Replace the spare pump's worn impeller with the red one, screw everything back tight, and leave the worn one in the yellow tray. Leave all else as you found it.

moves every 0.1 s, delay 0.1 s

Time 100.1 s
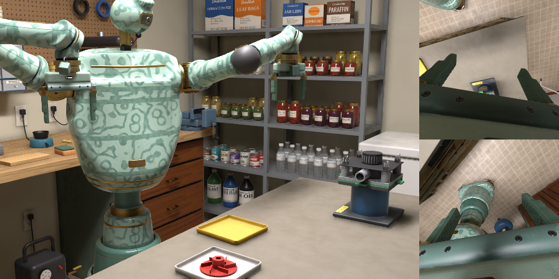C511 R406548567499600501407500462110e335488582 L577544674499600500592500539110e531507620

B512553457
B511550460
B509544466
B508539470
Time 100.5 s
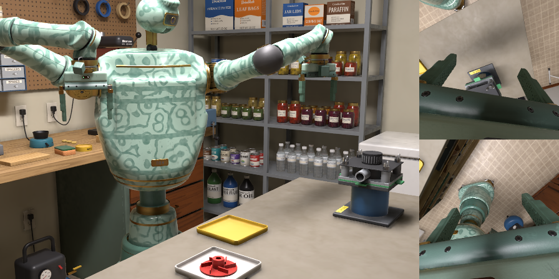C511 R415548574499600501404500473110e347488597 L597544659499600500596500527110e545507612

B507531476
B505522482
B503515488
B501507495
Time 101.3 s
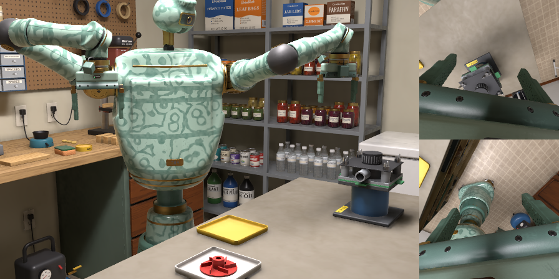C511 R420548576500600501402500479110e353488604 L607544651500600500598500522110e553507607

hold
hold
hold
L500499501
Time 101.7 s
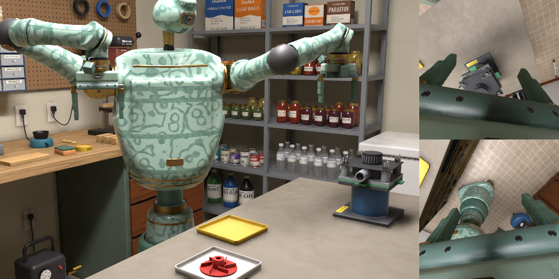C511 R420548576500600501402500479110e353488604 L607544651500600500598500522110e553507607

L501499506502500500500
L502497515506501499500e506508501
L504494526510502498500e511514502
L504489538515503498500e515521503
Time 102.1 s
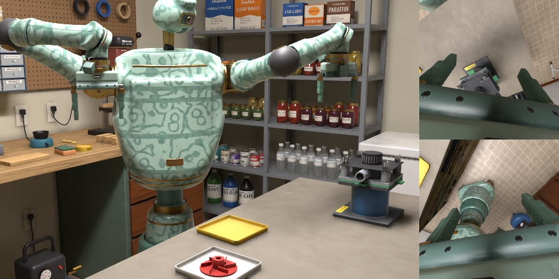C511 R420548576500600501402500479110e353488604 L608543657501600508598497520110e555510607

L503483547521504498500e521527507
L500474554526504499500e524532510
L495463557530504501500e528537515
L489451557535504504500e530540520
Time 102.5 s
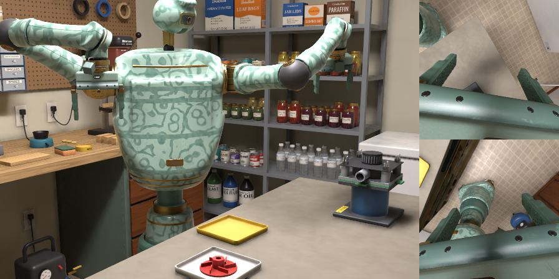C511 R420548576500600501402500479110e353488604 L608531680504590544599490512110e565523611

L481441550538501507500e531542527
L471435539540494510500e534544536
L462436526538483509500e536542546
L457442514535472505500e537535556
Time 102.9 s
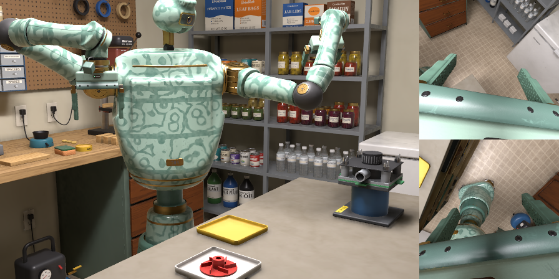C511 R420548576500600501402500479110e353488604 L596505696488553584598496517110e580540626

L455450501532466498500e536524564
L455455487531464492500e533515568
L457460473531464487500e528503568
L460467461532466483500e523491567
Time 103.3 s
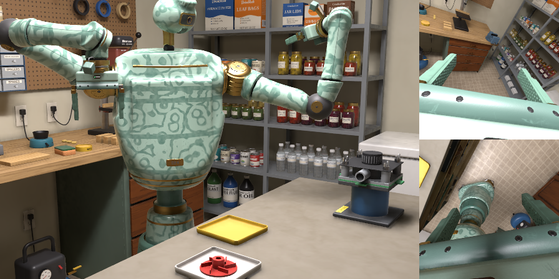C511 R420548576500600501402500479110e353488604 L577485691446517583577469556110e594547654

L464476453533468480500e518481564
L471487449533471478500e513472556
L476496447533474476500e508467548
L481504449533478475500e505460538
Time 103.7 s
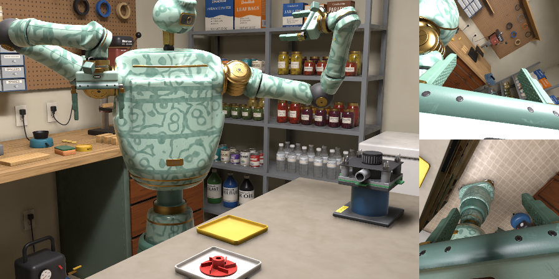C511 R420548576500600501402500479110e353488604 L564479669418504558534422553110e600536678

L486509454532481475500e502458529
L491513460530484476500e499459522
L493515465528486477500e497459515
L495516470525489480500e496463508
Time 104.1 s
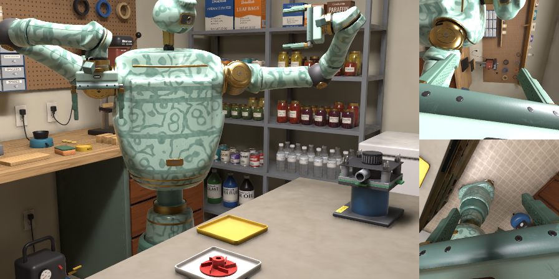C511 R420548576500600501402500479110e353488604 L559485651409513540493401515110e600518688

L497515476522491483500e495467504
L499513481518493485500e495473502
L500510486514495488500
L500507491510497492500
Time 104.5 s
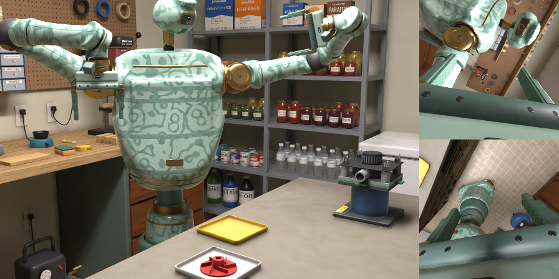C511 R420548576500600501402500479110e353488604 L559491642409522536471405486110e598507688

L500504496505498496500
L500501499
hold
hold
hold
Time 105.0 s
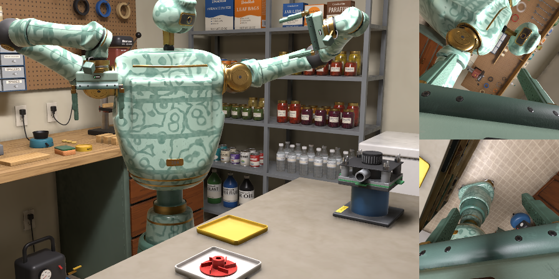C511 R420548576500600501402500479110e353488604 L559492641410524535468407481110e597505688

hold
L500500500500500499500
L501503499500499498500
L502509498501497497500e500502503
L504516497501495495500e500504506
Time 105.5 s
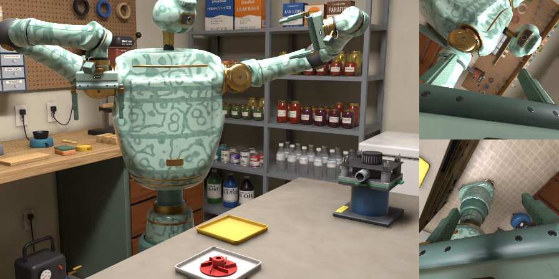C511 R420548576500600501402500479110e353488604 L559494640410526534466408480110e597506688

L507521496502494493500e501508505
L509527494503493491500e502511503
L510533492503492489500e502513504
L511538490503491488500e502513503
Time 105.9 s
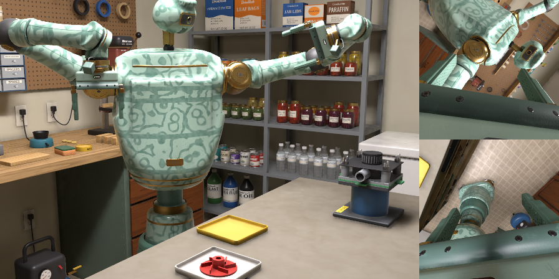C511 R420548576500600501402500479110e353488604 L563505638410537525457414472110e598510690

L512542488504491486500e502514501
L513545486504491484500e502515500
L514549484504491483500e503518497
L515549482504491482500e504517494
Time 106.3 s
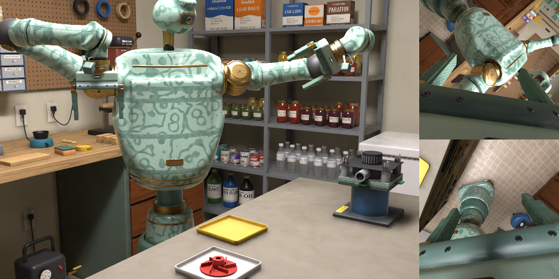C511 R420548576500600501402500479110e353488604 L569525632418554516444427461110e599517690

L515550480504492481500e504515490
L515547479504493480500
L515545477503493478500e503514486
Re500499501 L516540475502494477500e502508484
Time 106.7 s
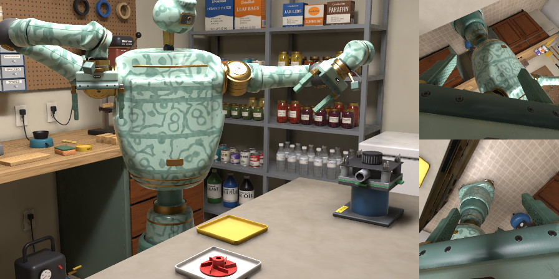C511 R420548576500600501402500479110e353488604 L576546622436576511431448450110e600524685

L517534476501495478500e502504484
L520532473499495475500e502502482
L520525474499496476500e501498482
L519518477498497478500e501496484
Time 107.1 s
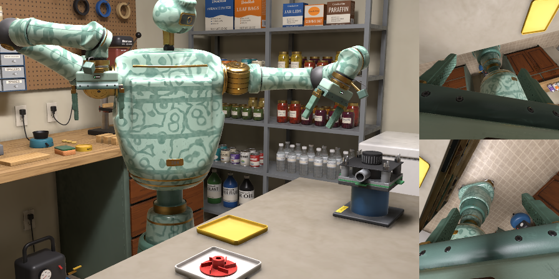C511 R420548576500600501402500479110e353488604 L584559611463592508421473445110e600525677

L518512479497498480500e501494487
L517507481497498482500e500494489
L516503483497498484500e500494490
L513501487497499487500e500494493
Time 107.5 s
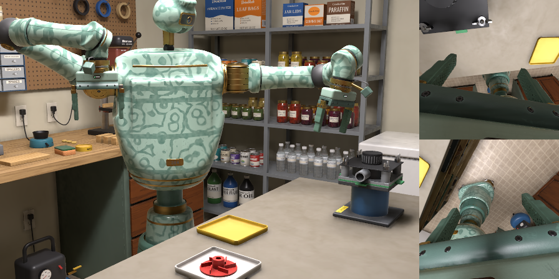C511 R420548576500600501402500479110e353488604 L592563602489599503418493443110e600522672

L510500491497499490500e500495496
L508499494498499493500
L504499497499500496500
L501500499
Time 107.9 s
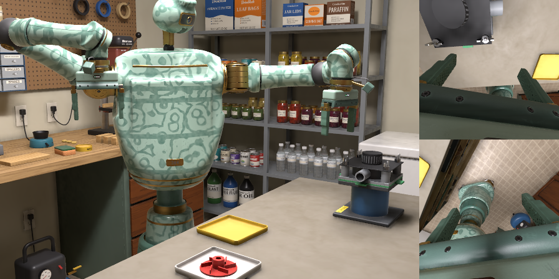C511 R420548576500600501402500479110e353488604 L595562599500600500419500442110e600521670

hold
hold
L500506499500500500460
L501515498500500500460
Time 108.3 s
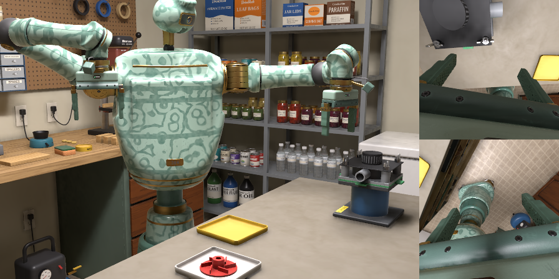C511 R420548576500600501402500479110e353488604 L595564599500600500418500442092e600521670

L501525497500500500460
L501531497500500500460
L501527498500500500460
L500519500500500500470
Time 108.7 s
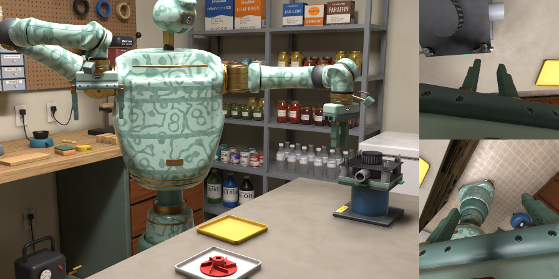C511 R420548576500600501402500479110e353488604 L596575597500600501418500442015e600524669

L500509501
L500502501499500500500
hold
hold
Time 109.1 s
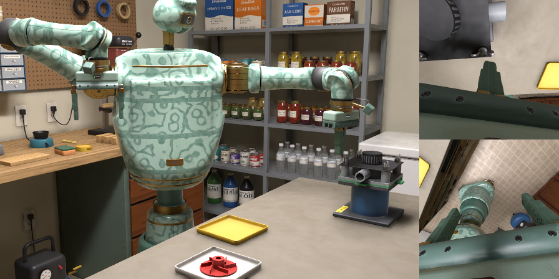C511 R420548576500600501402500479110e353488604 L596578598500600500418500442000e600525670

L499505500
L499510500
L499509499
L500504497
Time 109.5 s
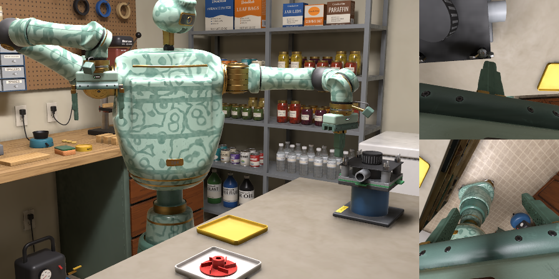C511 R420548576500600501402500479110e353488604 L596581597500600500418500442000e600525669

L501501494
L502500490
L508500488
L515499486
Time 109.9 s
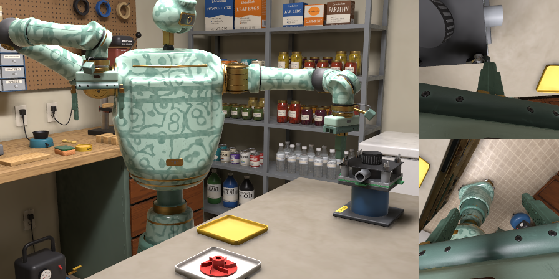C511 R420548577500600501402500479110e353488604 L597581594500600500418500442000e600526666

L520499491
L521500501
L517499512
L512499519
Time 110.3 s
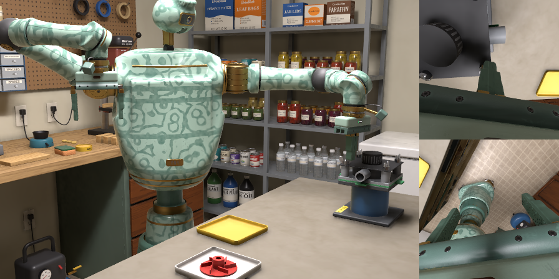C511 R420548576500600501402500479110e353488604 L604581593499600500418500442000e600526666

L503500521
L494500520
L485499515
L480499511
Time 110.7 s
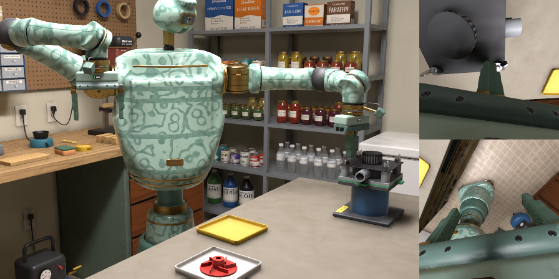C511 R420548576500600501402500479110e353488604 L603581601500600499418500442000e600525673

L479499499
L482500489
L487500481
L497499478
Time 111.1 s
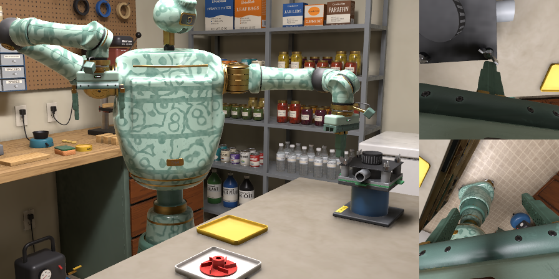C511 R420548576499600501402500479110e354488604 L596581597500600500419500442000e600526670

L508499481
L516499486
L520500495
L520500504
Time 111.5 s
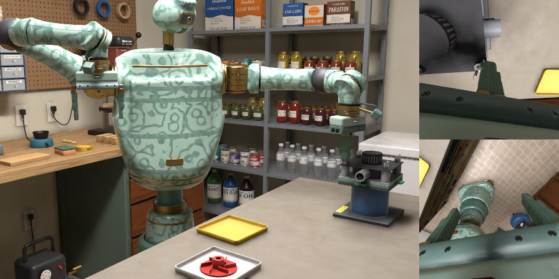C511 R420548576500600501402500479110e353488604 L601581592499600500418500442000e599526664

L516499514
L511499520
L501499522
L491500519
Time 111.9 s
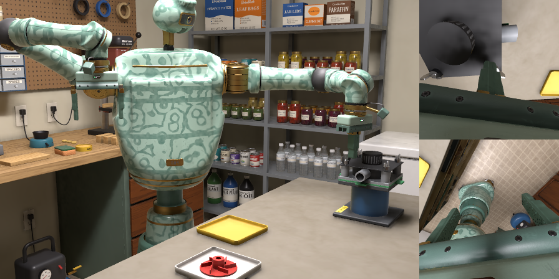C511 R420548576500600501402500479110e353488604 L606581598500600499418499442000e600526671

L484500514
L479499507
L479499496
L482499487
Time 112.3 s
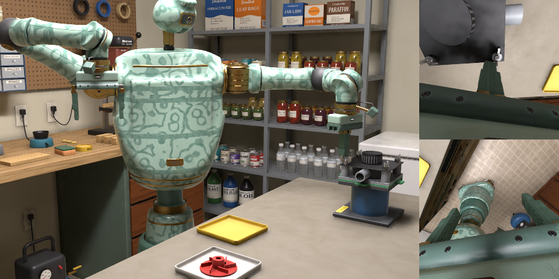C511 R421548577499600501402500479110e354488604 L599581601500600499419500442000e600526673

L490499481e499496480
L500499478e498496479
L510499482e498499483
L517500487e498501488
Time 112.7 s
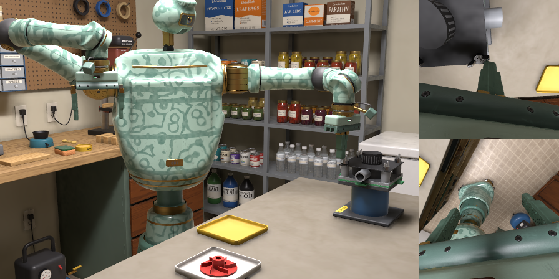C511 R420548576500600501402500479110e353488604 L598580593500600500418500442000e600525665

L521500497
L520500507
L516499515
L509499520
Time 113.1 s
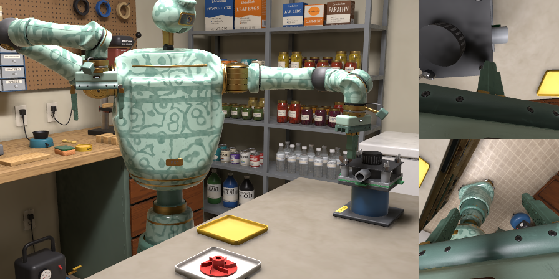C511 R420548576500600501402500479110e353488604 L605580594500600500418500442000e600525666

L498500521
L489500519
L482499513
L478499504
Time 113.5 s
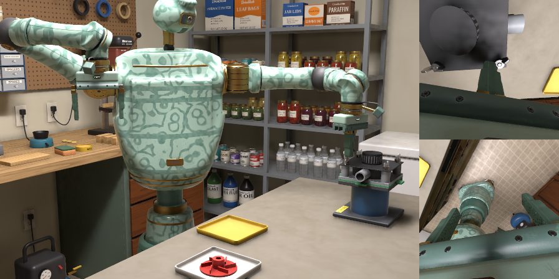C511 R420548576500600501402500479110e353488604 L602580601500600499418500442000e600525674

L480499493
L483500485
L492499480
L502499479
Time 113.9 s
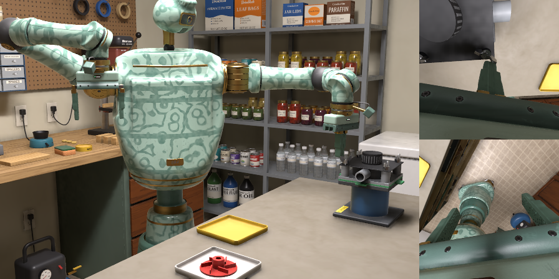C511 R420548576500600501402500479110e353488604 L596580597500600500418500442000e600525669

L512499483
L519500489
L521500499
L519499509
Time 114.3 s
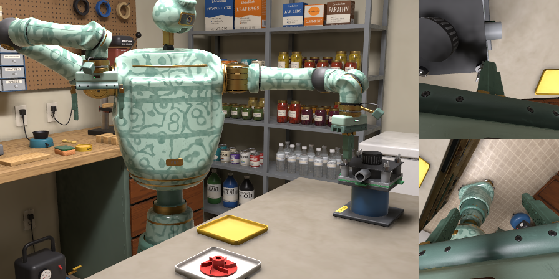C511 R420548576500600501402500479110e353488604 L602580592499600500418500442000e599525664

L514499517
L506499521
L496500521
L487500518
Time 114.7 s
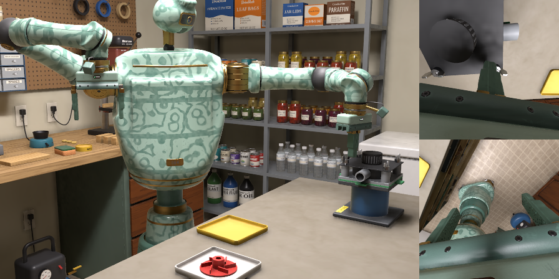C511 R420548576500600501402500479110e353488604 L605580598500600499418499442000e600525671

L482500512
L479499502
L481499490
L483500484
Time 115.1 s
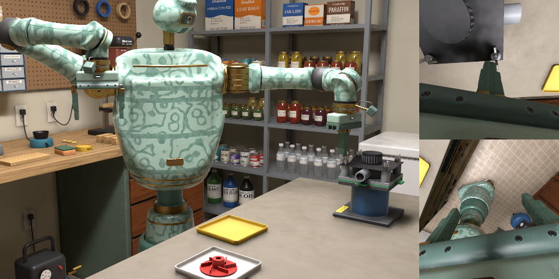C511 R421548577499600501402500479110e354488604 L598580600501600500419500442000e600525672

L490500488
hold
hold
hold
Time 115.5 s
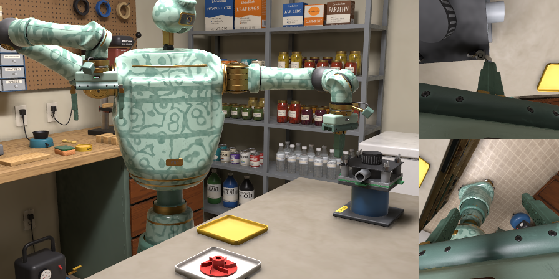C511 R420548576499600501402500479110e353488604 L595580597500600500418500442000e600525669

L500495502
L500491503
L501491502
L503494500500501500540
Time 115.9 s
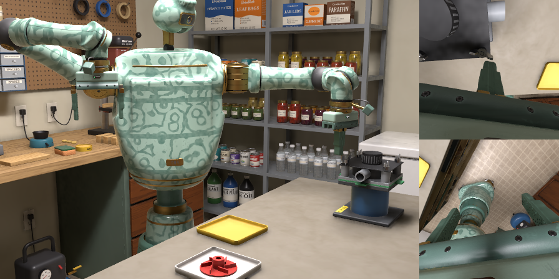C511 R420548576500600501402500479110e353488604 L596578598500600500418500442000e600525670

L506497499500502500540
L508499499500503500535
L509499499500503500500
L509499499500503500500
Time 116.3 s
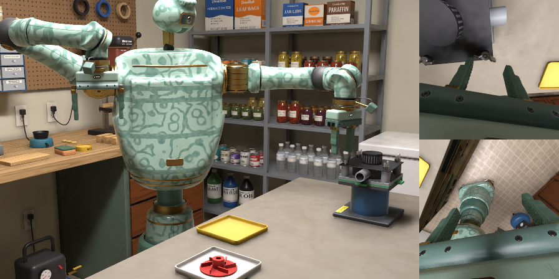C511 R420548576500600501402500479110e353488604 L599577597500600500416500445054e600524669

L507500499
L504501499500501500500
L502505500
L500510501
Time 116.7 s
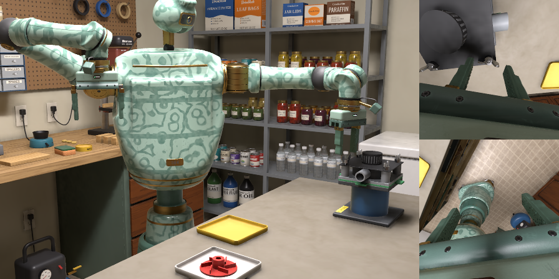C511 R420548576500600501402500479110e353488604 L601578597500600500415500447054e600525669

L500512501
L500512500
L500508500
hold
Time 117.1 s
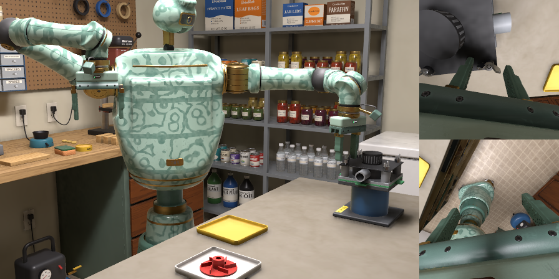C511 R420548576500600501402500479110e353488604 L601583597500600500415500447054e600526669

L499501501
L499500501500500500479
hold
hold
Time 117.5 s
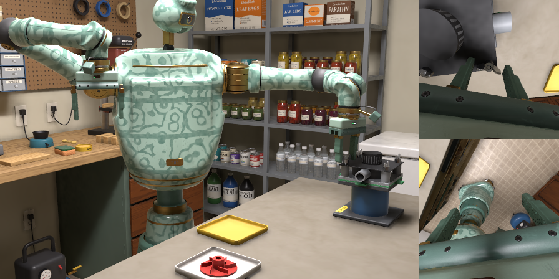C511 R420548576500600501402500479110e353488604 L601583597500600500415500447039e600526669

hold
L500499500500497500500
L500499500500477499500
L500500500500456499500
L500500500501448499500
